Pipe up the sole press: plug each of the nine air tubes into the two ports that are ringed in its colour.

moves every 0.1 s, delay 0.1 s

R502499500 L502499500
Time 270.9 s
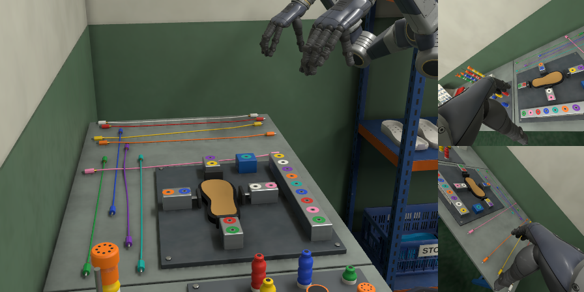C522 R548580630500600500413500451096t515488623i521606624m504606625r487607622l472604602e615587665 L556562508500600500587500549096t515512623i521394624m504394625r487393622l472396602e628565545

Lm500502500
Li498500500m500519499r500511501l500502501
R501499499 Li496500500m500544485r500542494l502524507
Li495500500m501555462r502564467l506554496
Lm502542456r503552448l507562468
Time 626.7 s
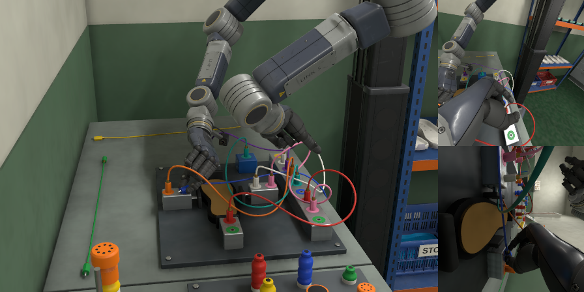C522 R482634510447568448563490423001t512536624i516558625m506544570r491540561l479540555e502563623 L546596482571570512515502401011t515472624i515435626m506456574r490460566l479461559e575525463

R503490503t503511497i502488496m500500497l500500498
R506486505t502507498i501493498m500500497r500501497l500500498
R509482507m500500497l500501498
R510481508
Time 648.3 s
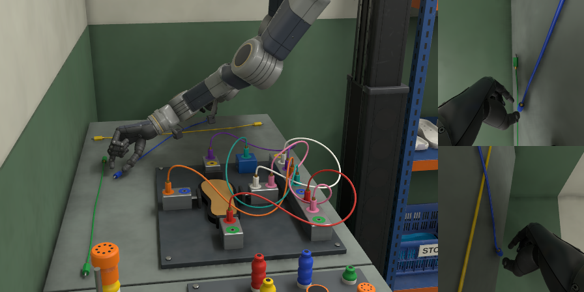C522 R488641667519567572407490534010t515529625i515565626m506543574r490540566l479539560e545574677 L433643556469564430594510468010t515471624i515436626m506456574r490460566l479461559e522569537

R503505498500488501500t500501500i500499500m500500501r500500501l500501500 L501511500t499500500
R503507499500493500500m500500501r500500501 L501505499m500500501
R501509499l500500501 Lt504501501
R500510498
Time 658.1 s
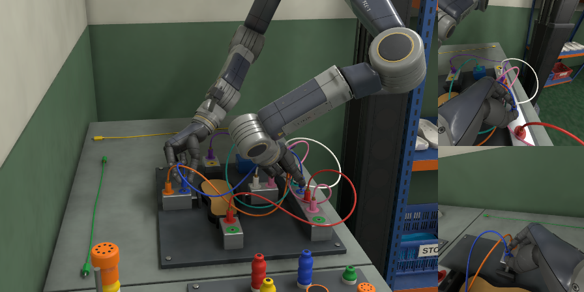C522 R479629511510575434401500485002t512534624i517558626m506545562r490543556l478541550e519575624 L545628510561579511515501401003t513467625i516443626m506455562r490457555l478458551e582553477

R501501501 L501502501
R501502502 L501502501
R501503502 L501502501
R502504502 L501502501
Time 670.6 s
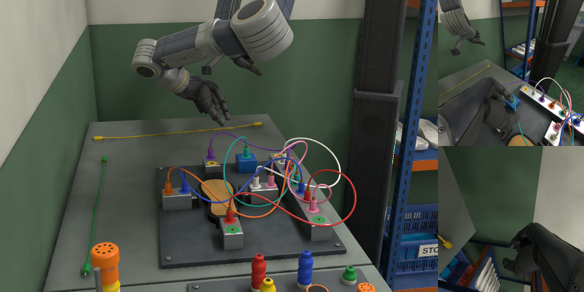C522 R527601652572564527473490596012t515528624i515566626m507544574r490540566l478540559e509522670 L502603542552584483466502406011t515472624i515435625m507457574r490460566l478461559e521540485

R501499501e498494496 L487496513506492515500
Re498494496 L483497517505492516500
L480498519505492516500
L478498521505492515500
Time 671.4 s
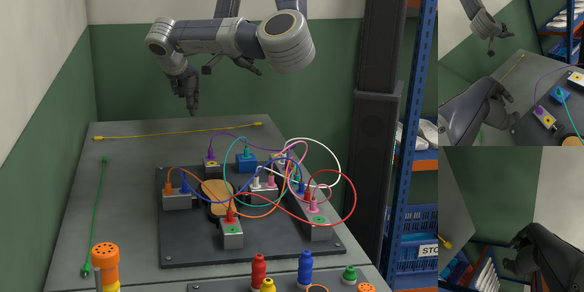C522 R527601652572564527473489596012t515528624i515566626m507544574r490540566l478540559e508519668 L482601558510599504489505401011t515472624i515435625m507457574r490460566l478461559e532546486

R501501501 L471500528502492516500e494513509
L470500529502492517500e492514511
R501502500 L469501530502492517500
R502502500 L468502532501492517500
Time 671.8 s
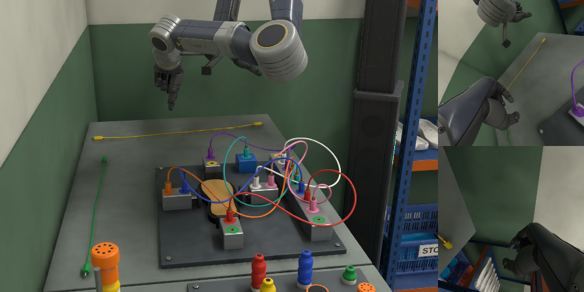C522 R527602652572564527473489596012t515528624i515566626m507544574r490540566l478540559e508520668 L467602570484599506499506400011t515472624i515435625m507457574r490460566l478461559e529552489

R502502500 L467502533501492517500
R502502501 L466502533501492516500
R501503501 L465503534500492516500
R501504501 L464505534499493516500
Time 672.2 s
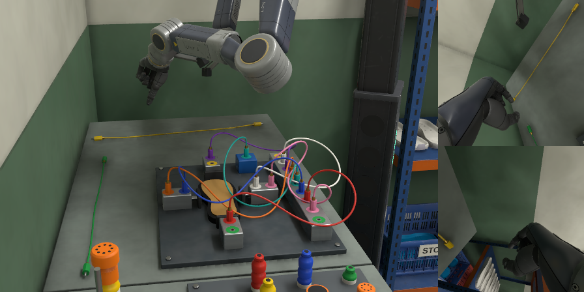C522 R527603652572564527473489596012t515528624i515566626m507544574r490540566l478540559e508521668 L448603586458591503511509401011t515472624i515435625m507457574r490460566l478461559e521562501

R502504500 L464506534499493516500
R502505500 L464507534499493515500
R501507500500501500500 L465508534498493514500
R501509501 L465510534498494513500
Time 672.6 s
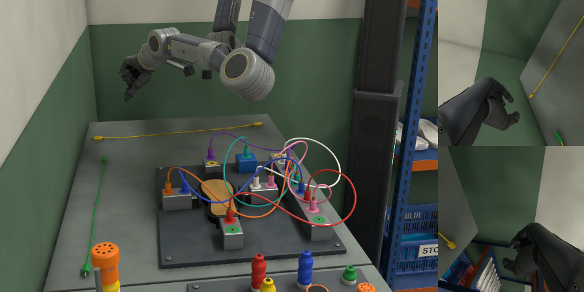C522 R527605652572564527473490596012t515528624i515566626m507544574r490540566l478540559e508522667 L432605598442581497518510402011t515472624i515435625m507457574r490460566l478461559e516569513

R501511501 L465513533498494512500
R501515500 L466517532498495510500
R502520500 L468522530499497508500
R502528500e502518489 L471529526
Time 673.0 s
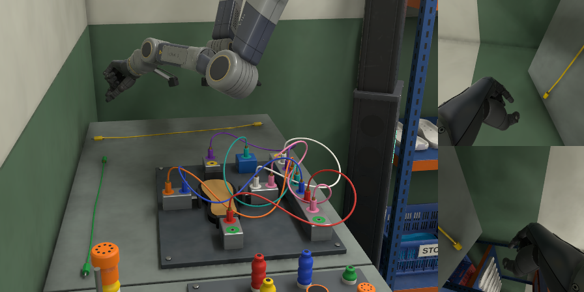C522 R527611652572564527474490596012t515528624i515566626m507544574r490540566l478540559e508526666 L416611612430571490524510403011t515472624i515435625m507457574r490460566l478461559e508574530

R501536500e505526488 L476536521500499502500
R501542500 L484542514
R502544500 L493544507
R502542500 L498542502
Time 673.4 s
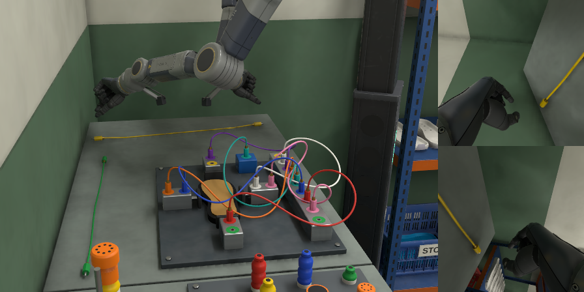C522 R527628652573563527474489596012t515528624i515566626m507544574r490540566l478540559e511537661 L406627620429569489525510404011t515472624i515435625m507457574r490460566l478461559e500572544

R501536500 L501537500
R501521500 L503523500
hold
hold
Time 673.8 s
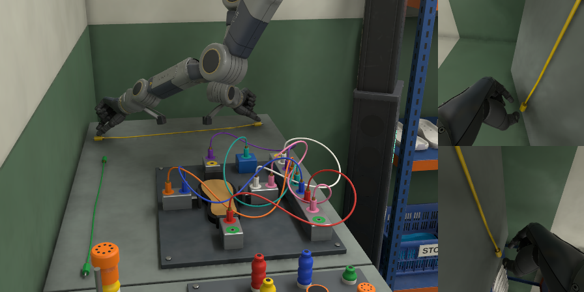C522 R528640652573563527474489596012t515528624i515566626m507544574r490540566l478540559e515548655 L406640620429569489525511404011t515472624i515435625m507457574r490460566l478461559e503574556

hold
hold
R501500500
R500500499 L501498499
hold
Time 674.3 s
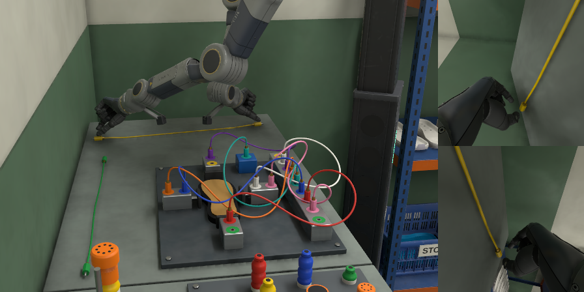C522 R527640652572564527474490596012t515528624i515566626m507544574r490540566l478540559e515548655 L406640620428569489525511404011t515472624i515435625m507457574r490460566l478461559e503574556

hold
hold
R502509501t500502500i500496499 L501508500t500497499i500503499
R503517501t501509498i501489497m500500499r500500499l501500499 L502517501t501485496i502514496m500500498r500500498l501500499
R503516501t501503500i501495499m499500500r500500501l501499500 L503517502t501495499i501504499m499500500r500501500l501500500
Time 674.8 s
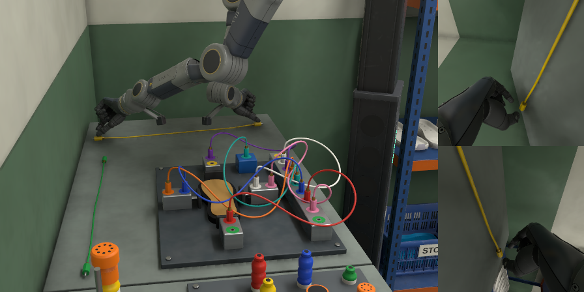C522 R527642652572564527474490596011t515528624i515565626m507544574r490540566l478540559e516549654 L406641620428569489525511404011t515471624i515435625m507457574r490460566l478461559e503574557

R502511501t501509497i501491497m500500498r500500498l501500499 L503511501t502485495i503514495m500500498r500500498l500500498
R501506500t500497501i499505501m500500501r500500501l500500501 L503507500t503484494i503515494m500500497r500500497l500500497
Ri499506501m500500501 L502504499499500499500t504482493i503518493
Rt503495502i499506502r500500501 Lm500500497r500500497l501499497
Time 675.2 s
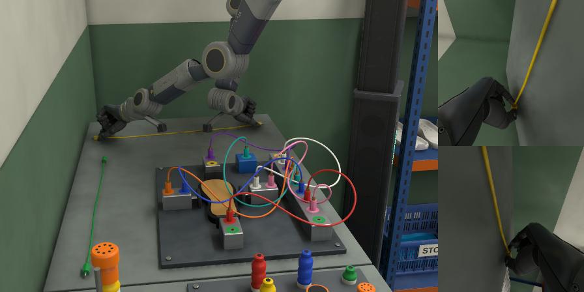C522 R528646652572564527474489596003t512534623i516561624m507544573r490540565l479539559e518553652 L406646621428569489525511404000t513463622i517441623m506457571r490460563l479461557e504573565

Rt503499501i500499500 Lt505484494m500500497r500500497
Rt504496501i500499500 Lt505488496i501513495m500500497l501499498
Rt505495502 Lt506491498i501510497m500500497r500499497l500500498
Rt504501501i500496500 Lm500500497l500500498
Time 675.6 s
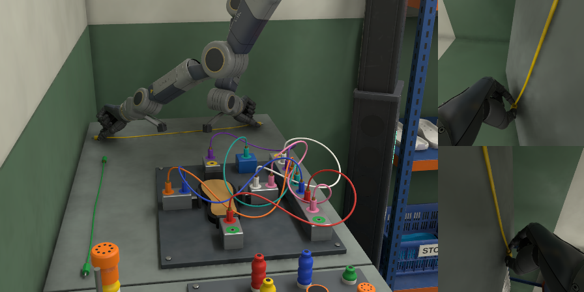C522 R527647652572564527474490596004t511534623i515563625m506544574r490540566l479539560e518553652 L406646621428569489525511404000t513463622i516441624m507456568r490460560l479460554e503573565

Lm500500497r500499497l500500498
Rt504503501i501495500 Lm500500497l500499498
Rt503501501i500499500 Lm500499498r500499498
Rt504504499i501493498m500500499r500500499l500500499
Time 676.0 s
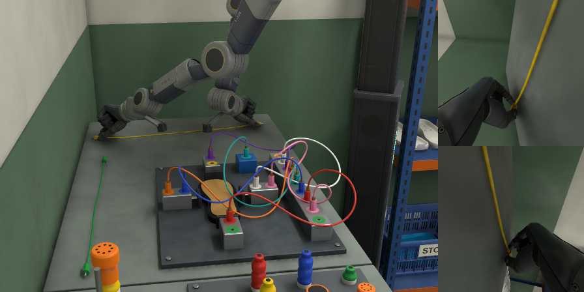C522 R528646652572564527474489596003t512535624i515561626m506544574r490540566l479539560e518553652 L406646621428569489525511404000t513464623i516441624m507456564r490459557l479460552e504573565

Rt504510497i502487496m500500497r500500497l500500497
Rt505515494i503482493 Lt506489496m500499499r499498499l500499500
Rm500500497r500500497l501501497
Rt504515495i503482494m500500497r500500497l501501498
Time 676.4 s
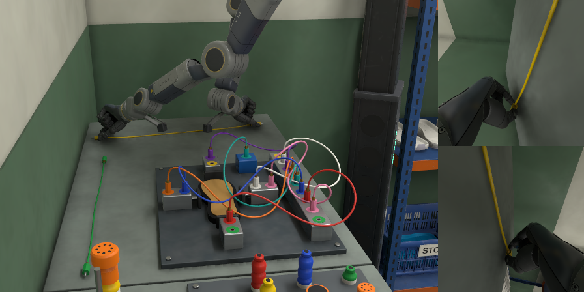C522 R528646652572564527474489596001t512536624i516560626m506544572r490540564l478539557e518553652 L406646621428569489525511404001t513464623i516441624m507455563r490458556l478459551e503573565

R502501499i503483494m500500497l501501498 L502503497
R502499499m500500497r500500497l500500498 L502501497
R502498499 L502500497
R501495500i503484494m500500497r500501497l500500498 L502497497
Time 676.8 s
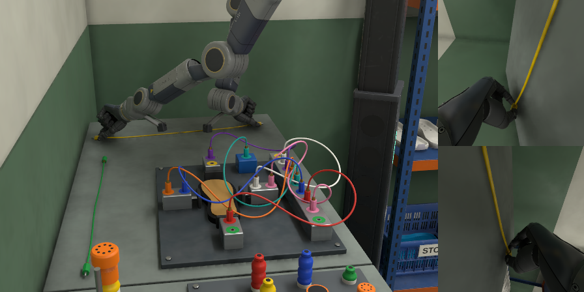C522 R528646652572564527474489596001t512536624i516559626m506544568r490540560l479540554e518552652 L406646621428569489525510404001t514464623i516441624m507455562r490457556l478458551e504573563

R500489500t503510497i501489496m500500497r500501497l500501498 L503491497t506489497i502512496
R499484499t503507499i501493498m500500497l500501498 L503484498t504490497
R498480499t503507498m500500497r500501498 L504479500t501494499i500506498
R498481499t502508498m500501498 L506480501t499497499i500503499
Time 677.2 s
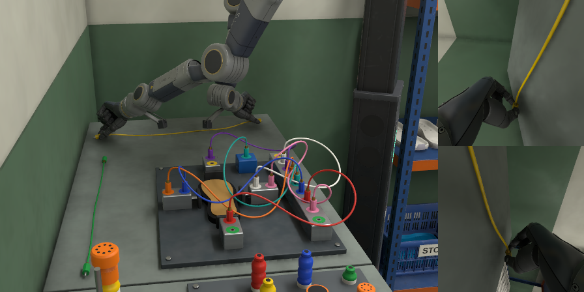C522 R527642652572564527474490596002t513535624i516559625m506544565r490541557l478541552e517550655 L407642620429569489525510404001t519464623i516442624m507455562r490457556l478458551e504574558

R499489499r499502499 L505489501m500500501r500500501
Lt499496499
L501499500
hold
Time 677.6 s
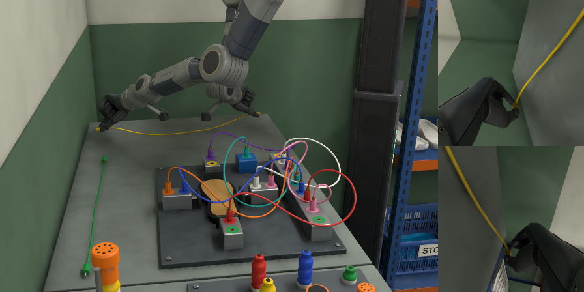C522 R526637652572564527474490596002t514535624i516559626m507545563r490543556l478541552e515546657 L408637621429569489525510404002t518465623i516441624m507455563r490457556l478458551e503574553

hold
Lt499496499i500504499l501501501
hold
hold
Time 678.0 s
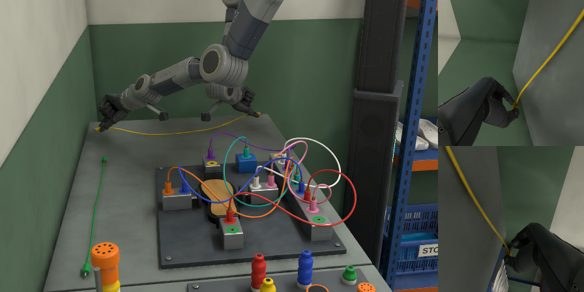C522 R527637652572564527474490596002t514535624i516559626m507545563r490543556l478541552e515547657 L408637621429569489525510404002t517465624i516441624m507455563r490457557l478458552e503574553

L502500500i501505499
R501500500
hold
Rt500508498 Lt500495499
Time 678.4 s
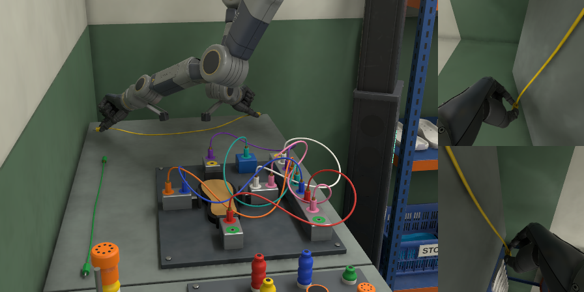C522 R527637652572564527474490596002t514535624i516559626m507545563r490543556l478541552e515547657 L408638621429569489525510404002t516465624i516441625m507455563r490457557l478459552e503574553

Li501506498
R501503500t500509497i501491497 L499505499t500494498l500500499
R501507500t501509497 L497513499500499501500t500493498i501507498r500500499
R501506500l500500499 L498517500
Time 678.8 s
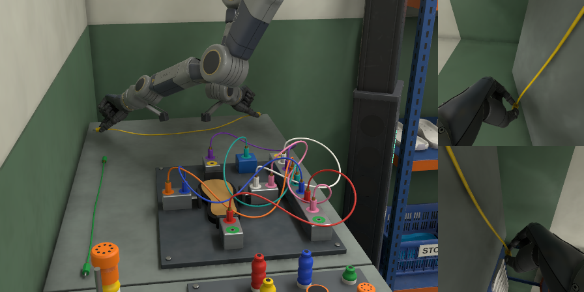C522 R527638652572564527474490596002t512535624i516559626m507545563r490543556l478541552e515547657 L408639621429569488525510404002t516465624i516442624m507455563r490457557l478459552e503574554

L502518500
L502510500
R501500500 L502503501m500500499l500499500
R501500500 Lt502492498i501508497
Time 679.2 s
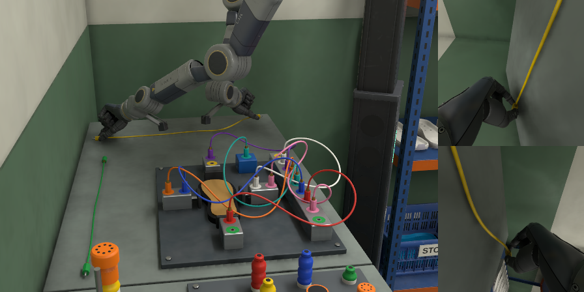C522 R527640652572564527474490596002t512535624i516559626m507545563r490543556l478541551e516548656 L407645621428569488526510404001t514464624i516442625m507455563r490457556l478459551e506574564

Lt503490497i502510496
L501500498t503488496i502513495
Lt502492498i501508498
L501500498500500499500t500498500i500502500
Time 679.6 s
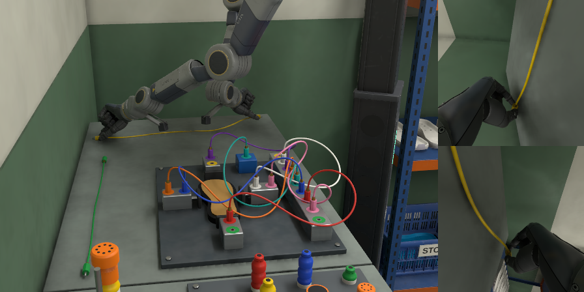C522 R527640652572564527474490596002t512535624i516559626m507545563r490543556l478541551e516548656 L407645621428569488526510404001t514464624i516442624m507455562r490457556l478458551e506574564

Lt500501500i500499500
L501500498t500503500i500497500
Lt501504500i500496500
Lt501506500i500495500m500500501r500501501l500501501
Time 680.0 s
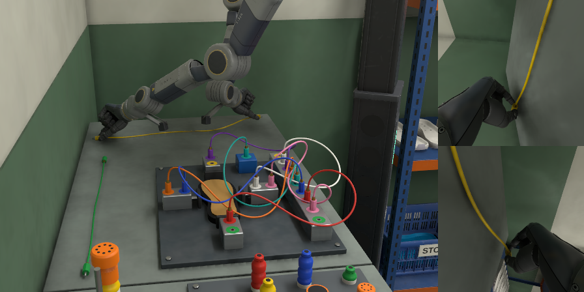C522 R527640652572564527474490596002t512535624i516559626m507545563r490543556l478541551e516548656 L407645621429569488525510404004t514466624i516440625m507455562r490457556l478458551e505574564

Lt501506500i499495500m500501505r500502503l501502503
Lt501506500m500501506r500503505l501502506
Lt502506501m500500506r500501506l501501503
Lm500502505l500500502
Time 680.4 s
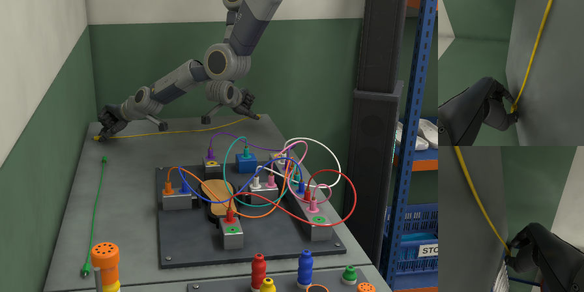C522 R527640652572564527474490596002t512535624i516559626m507545563r490543556l478541551e516548656 L407646621429569488526510404011t514471624i515434625m507456566r490459559l478460554e505574563

L501497499t502504501m499502504r500500504l500500502
R501498500 L500491499m499501504r500500502
L500485499t502502501r500500502
R501497500 L501482500t500499500r500500502l501500502
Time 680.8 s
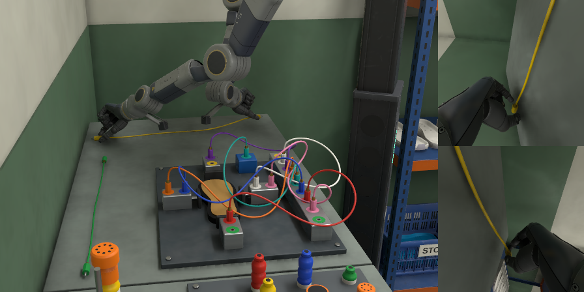C522 R527639652572564527474490596002t512535624i516559626m507545563r490543556l478541551e516548656 L407644621429569488526510404015t515476625i515433625m506458572r490460564l478460557e505574561

L502485500t499497500m500499502
L502492500
Ll500501501
hold
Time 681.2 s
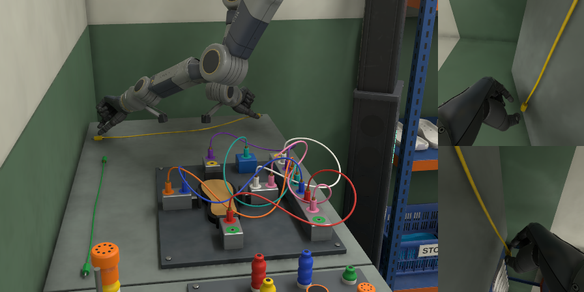C522 R527639652572564527474490596002t512535624i516559626m507545563r490543556l478541551e516548656 L407639621429569488526510404014t515474625i515433625m506457574r490460566l479460559e503574555

hold
L499503500500499501500t500496500i500504501
L497508501500498501500
L500512501i500501500
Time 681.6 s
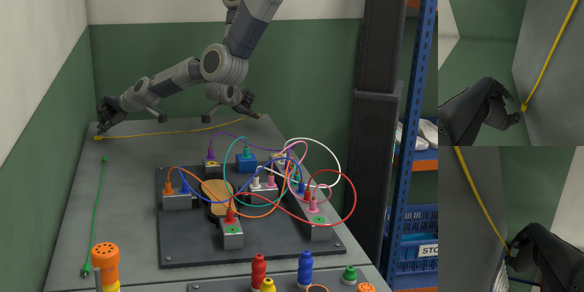C522 R527639652572564527474490596002t512535624i516559626m507545563r490543556l478541551e516548656 L406639621429569488526510404013t515473625i515433625m506457574r490460566l478461560e504574556

L501511501i500502500
L501510500
L502509499i500501500
L503507499
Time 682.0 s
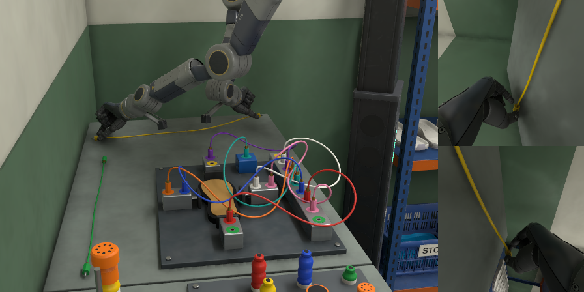C522 R527639652572564527474490596002t512535624i516559626m507545563r490543556l478541551e516548656 L406645621428569487527510404008t514470625i515437626m506456575r490460566l478461560e506573568

hold
L501503499t505501500
Lt506501500
L501502498t507500500
